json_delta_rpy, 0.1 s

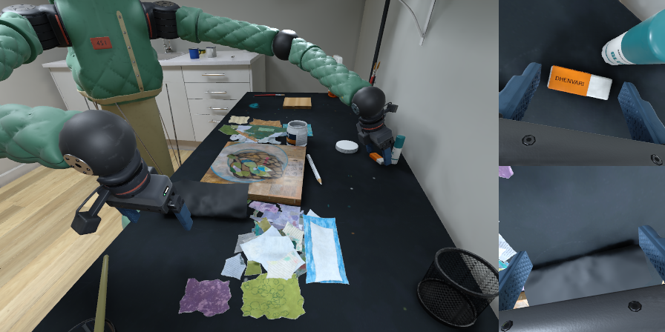R 940 -70 868, -20 19 -96, -69 -73 0, 108. L 951 636 782, 13 38 -91, 95 -32 0, 79. Camera 1334 -79 1201, -74 41 -53, 52 86 -5

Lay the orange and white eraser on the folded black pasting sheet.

{"right": {"position": {"x": 0.0, "y": -0.1, "z": 0.0}}, "left": {"position": {"x": 0.1, "y": -0.2, "z": -0.6}}}
